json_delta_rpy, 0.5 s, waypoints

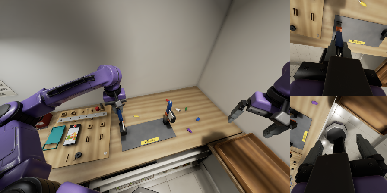R 407 -289 357, 0 0 -100, -34 -94 0, 94. L 438 235 255, 0 0 -100, 48 -88 0, 19. Base. Camera 131 19 683, 71 17 -69, 23 -97 0

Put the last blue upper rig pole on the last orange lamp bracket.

{"right": {"position": {"x": -0.2, "y": 0.3, "z": 0.2}}, "left": {"position": {"x": -0.3, "y": 0.7, "z": -7.6}, "grip": 0.00}}
